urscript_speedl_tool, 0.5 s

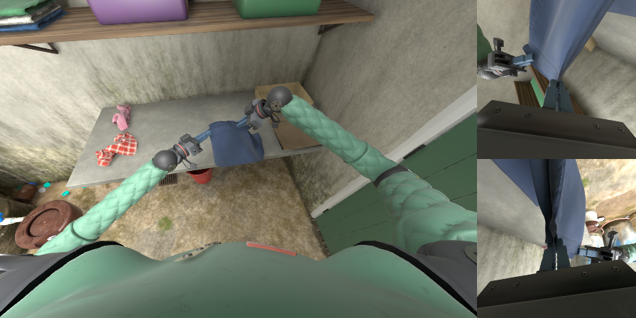R 6 489 525, -65 73 21, -13 16 -98, 4. L -134 509 489, 70 0 71, -66 37 65, 4. Base. Head 0 55. Camera 1571, 0 82 57, 100 0 0

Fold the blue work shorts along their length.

speedl(in_tool([0.011, -0.100, 0.078, -0.22, 0.12, 0.27]), a=5) # right
rq_move(251) # right
speedl(in_tool([0.006, 0.106, 0.058, -0.10, 0.27, -0.42]), a=5) # left
rq_move(255) # left
set_base([0.000, 0.000, 0.000])
set_head([0.00, 0.00])
